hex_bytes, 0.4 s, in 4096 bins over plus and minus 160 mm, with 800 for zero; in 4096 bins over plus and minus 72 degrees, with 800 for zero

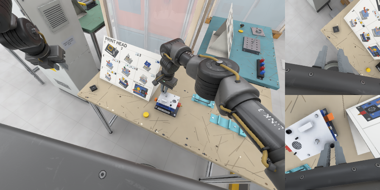R 129 617 465, 0 100 0, -78 0 63, 12. L -353 384 418, -6 92 38, 99 0 15, 27. Base. Head 14 55. Camera 1579, 0 82 57, 100 0 0

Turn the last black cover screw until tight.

8048087F880180055FE33800800800800800800C1E800800800800800
